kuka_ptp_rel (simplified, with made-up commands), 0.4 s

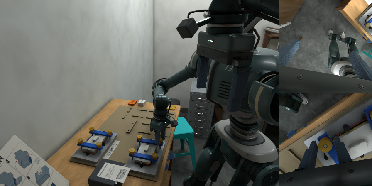R joints 46 34 -70 122 -125 101 125, 328 -102 78, 1 0 -100, 75 67 1, 36. L joints 151 60 -110 104 -52 115 -132, 331 301 495, 0 0 -100, 0 -100 0, 110. Torso joints 465. Base. Camera 549 627 649, -16 -91 -39, -98 18 -3

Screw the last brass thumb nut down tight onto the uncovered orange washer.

R: PTP_REL {A1 6.70, A2 1.53, A3 -7.25, A4 -0.14, A5 3.74, A6 -4.99, A7 -44.54}
